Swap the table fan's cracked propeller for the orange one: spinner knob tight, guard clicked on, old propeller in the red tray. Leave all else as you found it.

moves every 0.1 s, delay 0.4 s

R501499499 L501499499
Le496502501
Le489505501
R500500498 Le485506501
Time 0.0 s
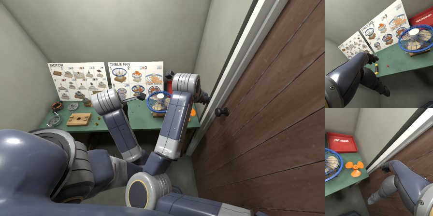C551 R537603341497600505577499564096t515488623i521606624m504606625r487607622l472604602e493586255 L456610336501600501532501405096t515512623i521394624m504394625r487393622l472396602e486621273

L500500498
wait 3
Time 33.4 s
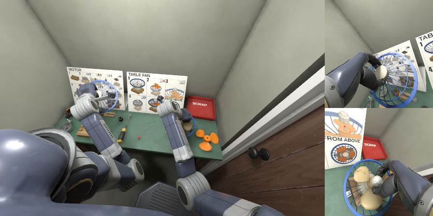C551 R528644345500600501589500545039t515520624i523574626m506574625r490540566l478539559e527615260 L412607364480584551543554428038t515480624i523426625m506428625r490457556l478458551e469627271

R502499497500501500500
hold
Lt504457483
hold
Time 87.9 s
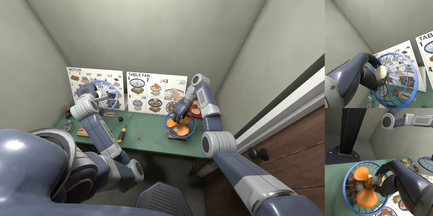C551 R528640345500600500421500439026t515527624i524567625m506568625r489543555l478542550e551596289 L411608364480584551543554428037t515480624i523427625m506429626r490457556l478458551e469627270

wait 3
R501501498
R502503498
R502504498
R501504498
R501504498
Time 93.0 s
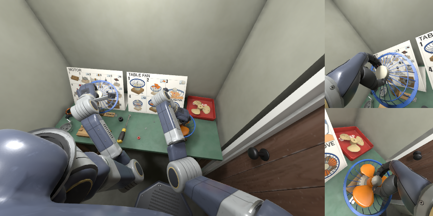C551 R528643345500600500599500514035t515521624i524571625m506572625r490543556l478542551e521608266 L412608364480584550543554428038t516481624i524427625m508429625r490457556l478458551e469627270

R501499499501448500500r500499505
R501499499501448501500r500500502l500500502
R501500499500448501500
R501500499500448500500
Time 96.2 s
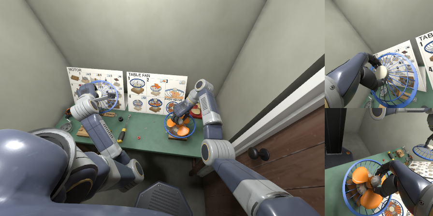C551 R527643345500600500405500469029t515524624i524567626m506568625r490540566l478539559e550605282 L411608364480584550543554428038t515480624i523427625m506429625r490457556l478458551e469627270

R500500499500552500500r500500497l500500498e489516463
R500500499500552500500r500500497l500500498
R500500499500552500500
R500500499500553500500
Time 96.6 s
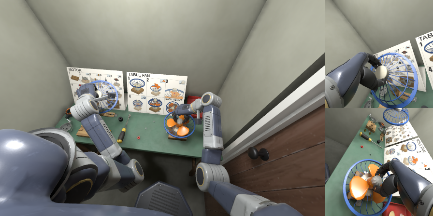C551 R528643345500600500411500546025t513526624i525566625m506567624r490540562l479539556e546619265 L411608364480584550543554428038t515480624i523427625m506429625r490457556l478458551e469627270

R500500499500553499500t505524492r500501498l500501499 Lt504457483i498523493
R500500499500552499500
R499500499500552500500
R499500499500553500500r499501499l500501499
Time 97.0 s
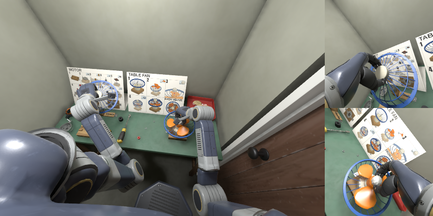C551 R528643345500600500471500596025t514526624i525566625m505567624r490540559l479540553e542624251 L411608364480584550543554428038t515480624i523427625m506429625r490457556l478458551e469627271

R500500499499553500500
R500500499499553500500
R500499499499553500500r500502499
R500499499499552500500
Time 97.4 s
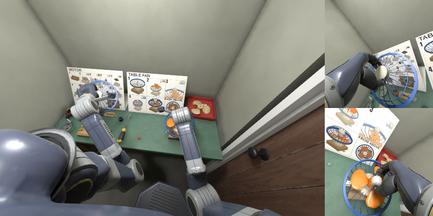C551 R528644345499600501548500588025t514526624i524566625m505566624r491541557l479541552e535623251 L412608364480584551543554428037t515480624i525427625m506429625r490457556l478458551e469627271

R500499499499549500500
R500499499499530500500
R500499499499510500500
hold
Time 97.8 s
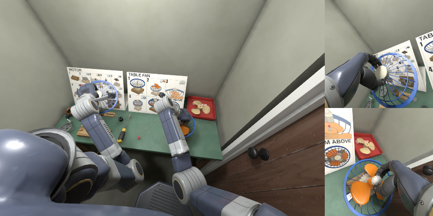C551 R528644345500600501596500527025t514526624i524566625m505566624r490542556l478542551e523612264 L412608364480584551543554428037t515480624i525427625m506429625r490457556l478458551e469627271

hold
hold
Rt505524492i497485495
Rt504518495i498489497m500492497
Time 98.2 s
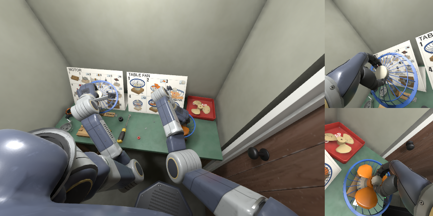C551 R528644345501600501598499481025t514526624i524566625m505566624r490543556l478542551e519601274 L412608364480584551543554428037t515480624i525427625m506429625r490457556l478458551e469627270

Rt501506499i499496499m500497499
Rt500499500i500501500m500501500
R500499499500499500500t500498500i500502500m500502500
R500499499500495500500t500497500i500503500m500503500e497502496
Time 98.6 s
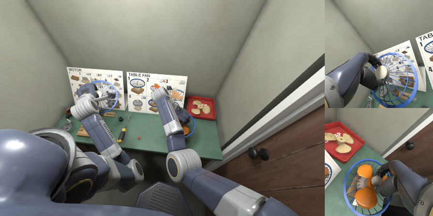C551 R528644345500600500598500481025t514526624i524566625m505566624r490543556l478542551e519600274 L412608364480584551543554428037t515480624i525427625m506429625r490457556l478458551e469627270

R501500499500477501500t500496500i500504500m500504500
R501500498500458501500t500496500i500505500m501505500r500498504l500500503
R501500497501449500500t501497500r500499504l500499503
R501499498501448500500m501502500r500498507l501498506
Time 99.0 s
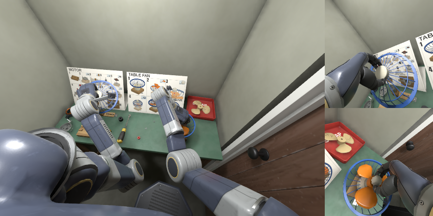C551 R528644345500600500598500482030t514524624i524569626m505569625r490543556l478542551e519600274 L412608364480584551543554428037t515480624i525427625m506429625r490457556l478458551e469627270

R501499498500448499500r500500504
R501500499500448499500r500500504l500500503
R501500499500447500500r500500502l500500502
R501499499500447501500r500500502
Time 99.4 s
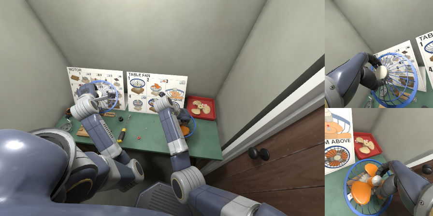C551 R528644345499600500590500543039t514520624i524574626m506574625r490542559l478541554e523613262 L412607364480584551543554428037t515480624i525427625m506429625r490457556l478458551e469627271

R501499499500448501500
R501500499500448500500i499499499r500499501l500500501
R501500499500448500500r500499501
R501499499500448501500e506492523
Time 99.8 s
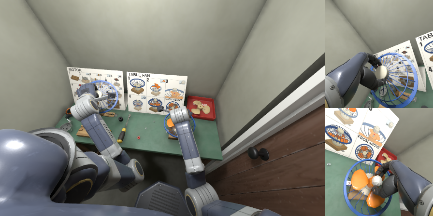C551 R527643345500600499531500595040t515520624i524574626m506574625r490541564l478540558e535623251 L412608364480584550543554428037t515480624i525427625m506429625r490457556l478458551e469627271

R501500499500447501500 Lt506456483i496523493m499519493
R501500500500447501500l501499500
R502499499499447501500
R502498499499447501500
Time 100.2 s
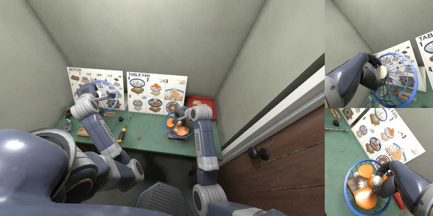C551 R527643345501600500455501589039t515520624i523573625m506574625r490540565l478540559e542624252 L411608364480584551543554428037t515480624i525427625m506429625r490457556l478458551e469627271

R501498499500448501500
R501499499500448500500
R501499498500448500500
R501498498500451500500
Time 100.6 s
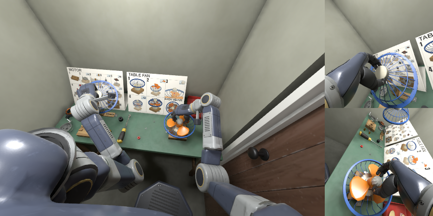C551 R527644345501600500404501529039t515520624i523573625m506574625r490540566l479539559e546618267 L411608364480584550543554428038t515480624i523427625m505429625r490457556l478458551e469627270

R502498498500470500500
R502499498500490500500
Lt504456483
hold
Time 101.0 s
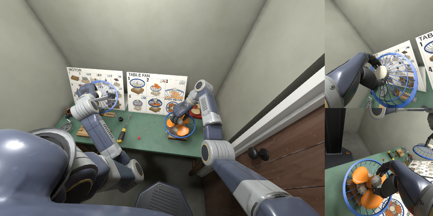C551 R527644345500600500412500452039t515520624i523573625m506574625r490540566l479539559e551603284 L411608364480584551543554428038t515480624i523427625m505429625r490457556l478458551e469627270

hold
R500499499
Rt500504500i500498500m500497500
Ri500497500m500496500
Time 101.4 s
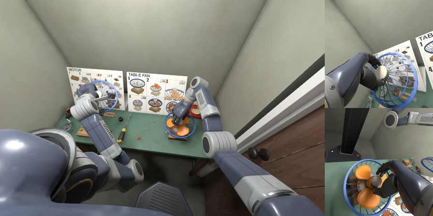C551 R528644345500600500422501437039t515520624i523573625m506574625r490540566l479539559e551596289 L411608364480584551543554428038t515480624i523427625m505429625r490457556l478458551e469627270

R500499498500501500500t500504500m500496500
Rt500503500i500497500m500496500
R500500498500501500500t500503500i500497500m500496500
R500500498500502500500t500498500m500496500
R500499498500505500500t500498500i500497500m500501500
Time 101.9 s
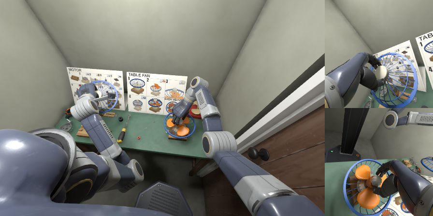C551 R528644345500600500422500438035t515522624i523572625m506572625r490540566l479539559e551596289 L411608364480584550543554428038t515480624i523427625m505429625r490457556l478458551e469627270

R500500499500522500500m500501500e496518486
R501500499500542500500i500497500
R502500498500551500500t501506499i500499500m500497499
R501499499501552500500t501515497i499495499m500493498r500500498l500501498
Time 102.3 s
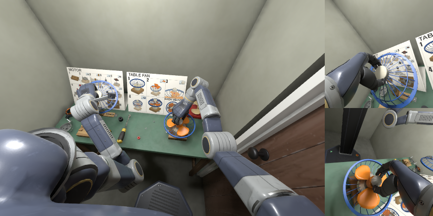C551 R527644345500600500420500439030t515523624i523569625m506568625r490540566l479539559e551597289 L411608364480584551543554428038t515480624i523427625m505429625r490457556l478458551e469627270

R500500499501552500500t502524493i499491497m499489496r500500497l500500497
R500500499500552501500t503524493i498489497m499489496l501500497
R500499499500553501500t503524493i499489497m499488496r500500497l501500497
R500499499500553500500r500500497e489516463 Lt504457483m501519493
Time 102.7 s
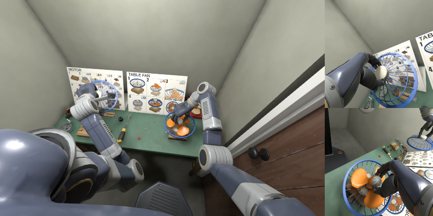C551 R527644345501600500401500488031t515522624i524567625m506568625r490540566l479539559e549609278 L411608364480584551543554428038t515480624i523427625m505429625r490457556l478458551e469627270

R500500499500552500500m500488496l500500498
R500500499500552500500i498489497r500500497l500500498
R500500499500552500500
R500500499500552500500r500501497l500501498
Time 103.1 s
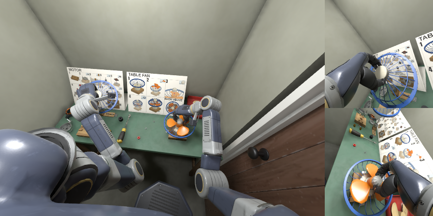C551 R527644345500600500422500563026t515525624i523566625m506567624r490540562l479539556e545621261 L411607364480584551543554428038t515480624i523427625m505429625r490457556l478458551e469627271

R500500499500553500500
R500500499499553500500
R500500499499553500500
R500500498499551499500r499501499l500501499
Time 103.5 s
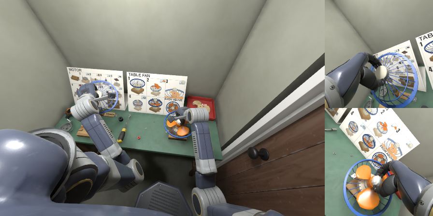C551 R528644345500600500490500600026t515525624i524566625m506567625r490540559l479539553e541625249 L412608364480584551543554428038t514480624i524427625m507428626r490457556l478458551e469627271

R500499498500538499500
R500499498500525500500e483485514
R500499498499519500500r500502499l500501499
R500499498499517500500
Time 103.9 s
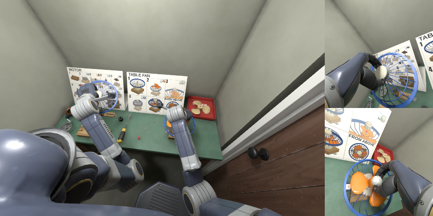C551 R528644345499600500564500577026t514525624i524566625m506567625r490541557l479540552e532621254 L412608364480584551543554428038t514480624i524427625m507428626r490457556l478458551e469627271

R500499498500517500500
R500499498500520500500
R500500498499532501500
R500499498500541501500
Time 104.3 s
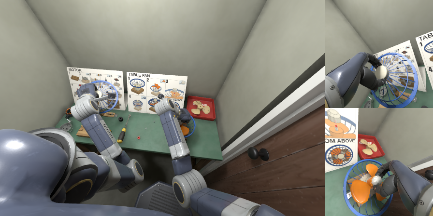C551 R528644345500600501591499541026t514526624i524566625m506567625r490542556l478541551e524614260 L412608364480584550543554428038t514480624i524427625m507428626r490457556l478458551e469627270

R500499498500529500500
hold
hold
hold
